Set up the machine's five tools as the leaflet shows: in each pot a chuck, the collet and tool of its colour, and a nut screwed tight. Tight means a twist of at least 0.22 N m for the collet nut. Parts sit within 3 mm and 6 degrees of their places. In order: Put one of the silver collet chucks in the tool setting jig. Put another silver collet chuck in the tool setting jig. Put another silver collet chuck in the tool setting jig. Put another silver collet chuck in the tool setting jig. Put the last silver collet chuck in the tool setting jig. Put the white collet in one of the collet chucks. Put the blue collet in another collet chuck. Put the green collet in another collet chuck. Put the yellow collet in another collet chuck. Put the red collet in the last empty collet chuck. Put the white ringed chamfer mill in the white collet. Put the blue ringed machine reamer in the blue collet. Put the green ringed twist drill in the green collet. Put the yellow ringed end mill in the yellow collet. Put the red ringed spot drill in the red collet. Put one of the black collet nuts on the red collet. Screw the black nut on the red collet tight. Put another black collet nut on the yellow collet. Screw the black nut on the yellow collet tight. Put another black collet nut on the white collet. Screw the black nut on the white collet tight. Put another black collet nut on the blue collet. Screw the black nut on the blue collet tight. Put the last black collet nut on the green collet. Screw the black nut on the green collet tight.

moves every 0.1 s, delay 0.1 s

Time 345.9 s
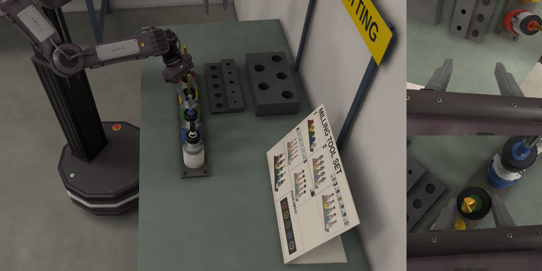C551 R485757506531589465426499433049e398690481 L510718582500600500406500467065e472628641

R499499501500537499500
R499499501501507499500e505497507
R498499499501475499500
R498498497500461499500
R497499498500459500500
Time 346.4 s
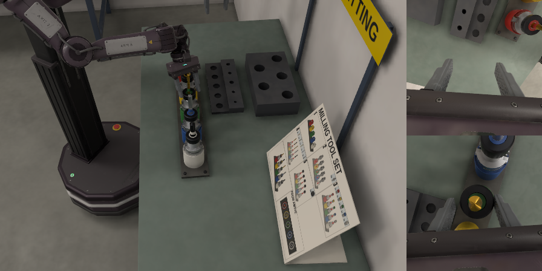C551 R486757507527589462419500442059e398689479 L510718582500600500406500467065e472628641

R498499500500458500500e499480459
R499500501500458500500
R499499501501458501500
R499499501501458501500e499475469
R499499500501458500500
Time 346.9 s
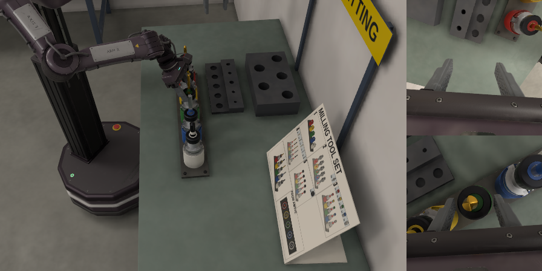C551 R485757507545589493486500401059e396677458 L510718582500600500406500467065e472628641

R499499500500458500500
R499499500500458499500
R499498500501458500479e511480495
R499499500501458500500
R499498501501465500500
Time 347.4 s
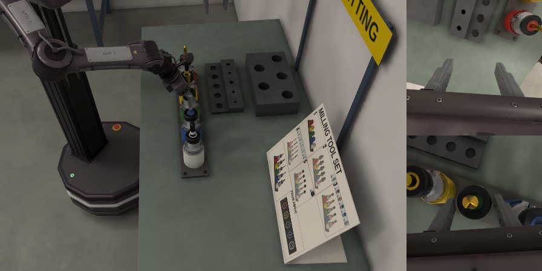C551 R485757507536589528561500421059e400666453 L510718582500600500406500467065e472628642

R498499501500494500500
R499499500500525500500e491509497
R498499499500540500500
R498499499500543500500
R498499500500543500500
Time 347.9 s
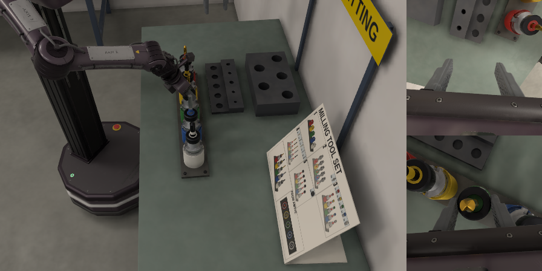C551 R485757507541589520544500410049e397671453 L510718582500600500406500467065e472628642

R499499500501543499500
R499499500501543499500e503520523
R498499500501543500500
R499499500501543500500
R499499500501543499500
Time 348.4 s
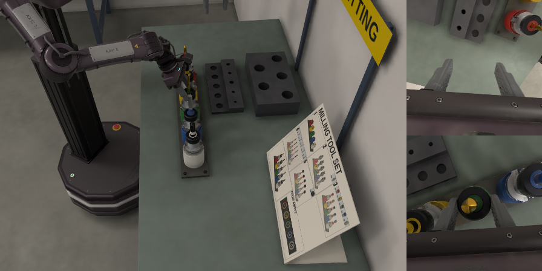C551 R485757507543589484466499406049e397683467 L510718582500600500406500467065e472628642

R499499500501543499500
R499499500501543499510
R499499501501543498500
R499499501500540499500
R498499501500525500500
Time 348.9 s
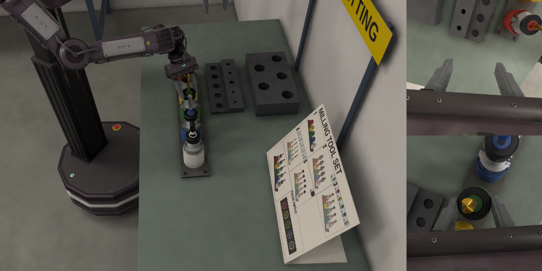C551 R485756507519589458409500459059e401689489 L510718582500600500406500467065e472628641

R496499500500509499500
hold
hold
hold
hold
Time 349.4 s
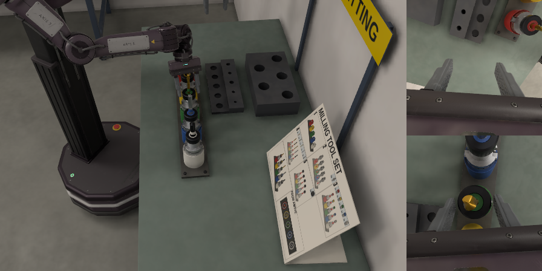C551 R485757507513588455404500473059e401690490 L510718582500600500406500467065e472628641

hold
hold
hold
hold
hold
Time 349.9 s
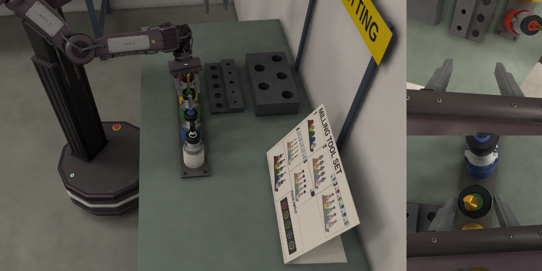C551 R485757507513588455404500473059e401690491 L510718582500600500406500467065e472628641

R498499499
R498499498
hold
hold
hold
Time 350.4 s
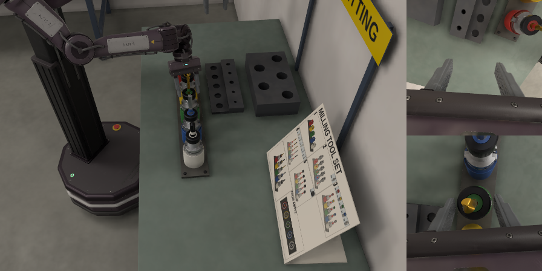C551 R485756506513588455404500473059e401690490 L510718582500600500406500467065e472628641

R499499499500483500500e500497487
R500499499500465500500
R499499499500458500500
R498499499501458500500
R498499500501458501500
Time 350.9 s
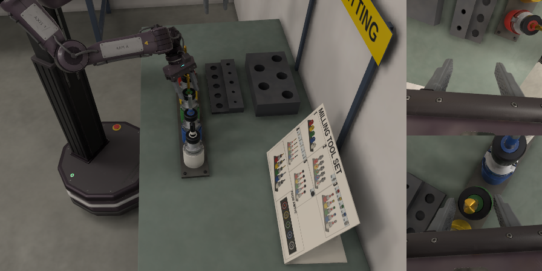C551 R485756506536588470435500424059e398687474 L510718582500600500406500467065e472628641

R498500500500458501500e500474460
R499500501500458500500
R499499501500457500500
R498499500501457500500
R498499500501458500500e502478482
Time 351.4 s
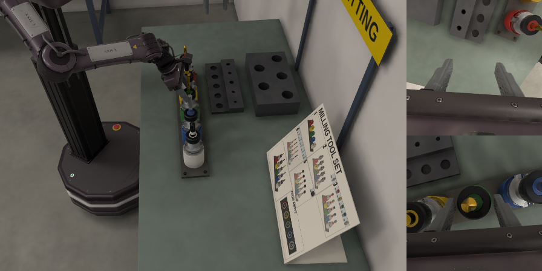C551 R485757507546589504510500400059e396674455 L510718582500600500406500467065e472628641

R499499500500458500500
R499498500500458500480
R498499500501458500500
R499499500501464500500
R499498500500494500500e506495502
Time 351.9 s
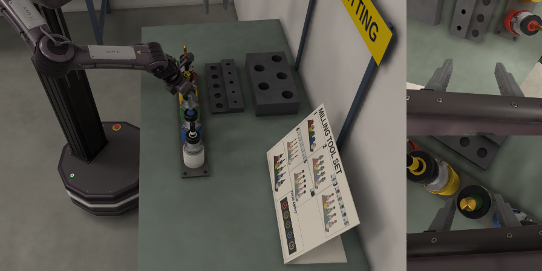C551 R485757507532589533572500431059e400666452 L510718582500600500406500467065e472628642

R498499500500526500500
R497499499500540500500
R498499498500542500500
R498499498500542500500e497517511
R498499499500542500500
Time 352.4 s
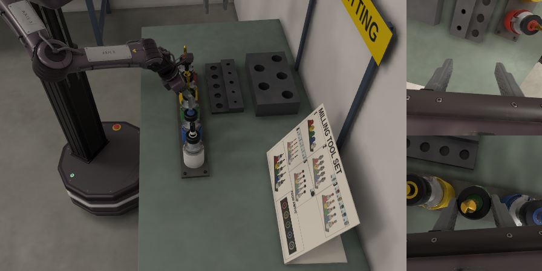C551 R485756507545589509521500402050e396672454 L510718582500600500406500467065e472628642

R498499499500542500500
R498499499500542500500
R498499499500542499500
R499499499500542499500
R499499499501543499500e508518544
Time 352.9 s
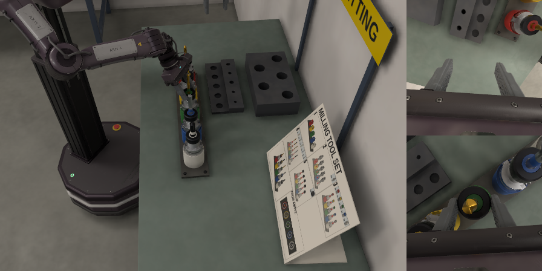C551 R485756507538589473444499417050e398685471 L510718582500600500406500467065e472628642

R499499499501542499510
R499499499501542499509
R499499499501536499500
R499499499500506499500
R499499500500474499500
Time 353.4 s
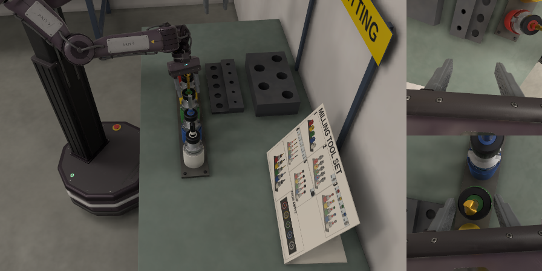C551 R485756507517589457408499462059e401689488 L510718582500600500406500467065e472628641

R498499499501460499500e495491460
R498499500501457500500
R498499500500457500500
R499499501500457500500
R499500501500458501500
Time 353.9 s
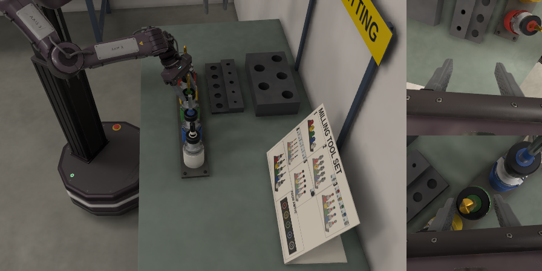C551 R485756506543588482462500408059e398681464 L510718582500600500406500467065e472628641

R499499501501457501500e499474470
R499499501501457500500
R499499500501458500500
R498499500501458500500e506479489
R498499500500458500480
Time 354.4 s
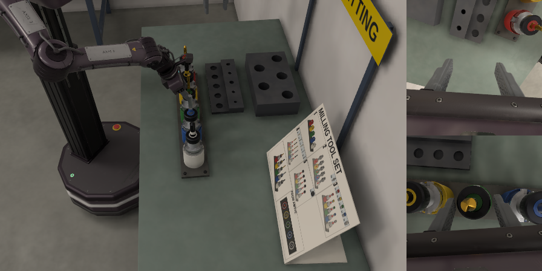C551 R485757507543589515533500405059e397671453 L510718582500600500406500467065e472628642

R499498500500458500500
R499498501501464500500
R499498500501494500500
R498500500500526500500e490509497
R499499498499540499500
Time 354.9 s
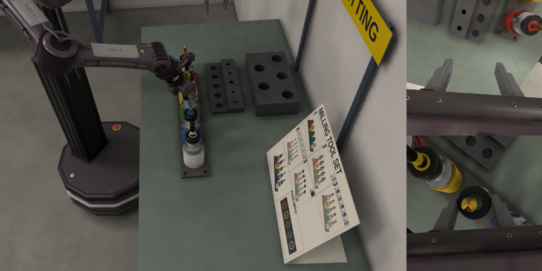C551 R485756507533589532569501428050e402664453 L510718582500600500406500467065e472628642

R499499498500542499500
R499499499500543499500
R499499499500543500500e501519517
R499499499500542500500
R499499499500543500500
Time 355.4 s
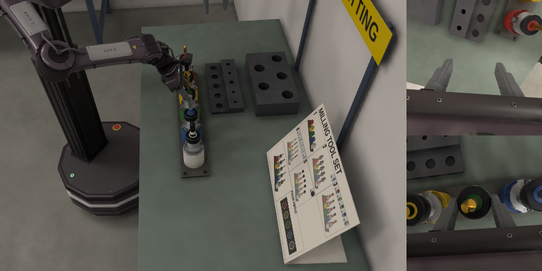C551 R485756507546589495489500401050e397676458 L510718582500600500406500467065e472628642

R499499499500543499500
R499499499500543499500
R499499499501542499500e508519544
R499499499501542499510
R499499498500542499509
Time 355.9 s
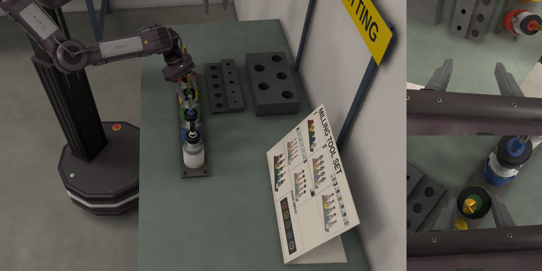C551 R485756507528589463421499439050e400688480 L510718582500600500406500467065e472628641

R499499499500537499500
R499499499501507499500
R499499500501475499500
R498499498500460499500e495490459
R497499499500458500500
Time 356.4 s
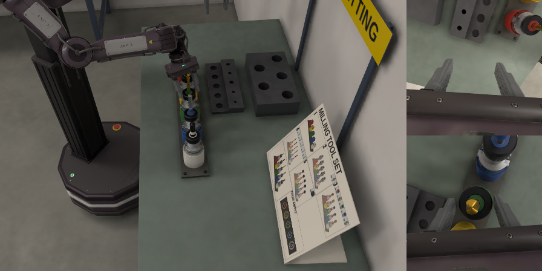C551 R485756507527589462418500442059e400689484 L510718582500600500406500467065e472628641

R497499500500458500500
R499500501500457500500
R499500501500457501500e499472463
R499499501501458501500
R499499501501458500500
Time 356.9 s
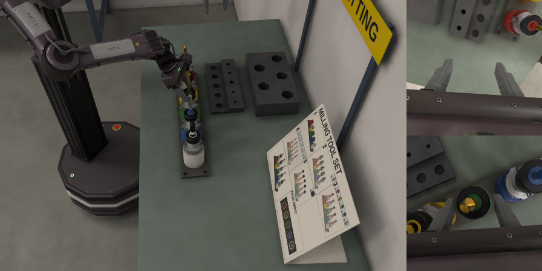C551 R485757507546589496493499400059e398674457 L510718582500600500406500467065e472628642

R498499500501457500500e501477482
R498499500501458500500
R499498500500458500480
R499499500500458500500
R499499500501461500500e520482508
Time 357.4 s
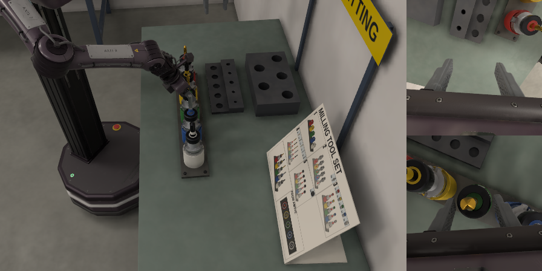C551 R485756507536589528561500421059e399666452 L510718582500600500406500467065e472628642

R499498501501476500500
R498498500500492500500
hold
hold
hold
hold
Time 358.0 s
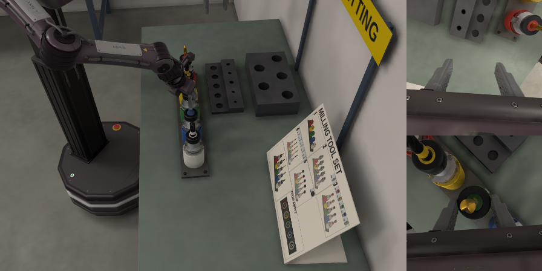C551 R485757507526589538582501442049e404661453 L510718582500600500406500467065e472628642

R499499499500518499500
R499499499499536499500
R499499499500542500500
R499499499500542500500e492517505
R499499499500542500500
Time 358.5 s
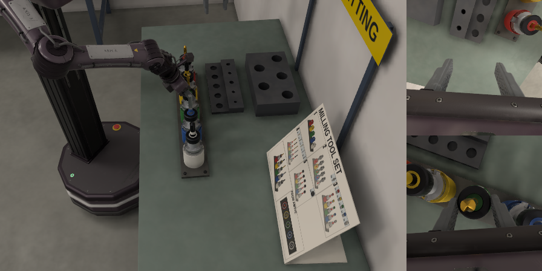C551 R485756507543589516535499406049e398668452 L510718582500600500406500467065e472628642

R499499499501541500500
R499499499501541499500
R499499499501542499500e507521529
R499499499501542500500
R499499499501542499500
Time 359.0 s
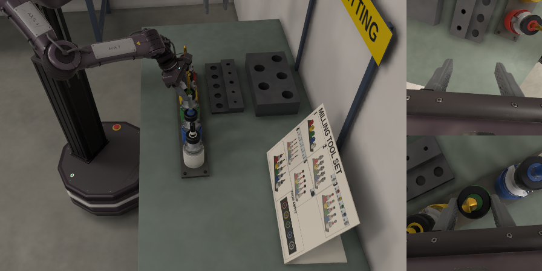C551 R485756507543589483465499406049e399678462 L510718582500600500406500467065e472628642

R500499499501542499500
R500499499501541499510
R499499498500541499509
R499499498500536499500
R499499499500506499500
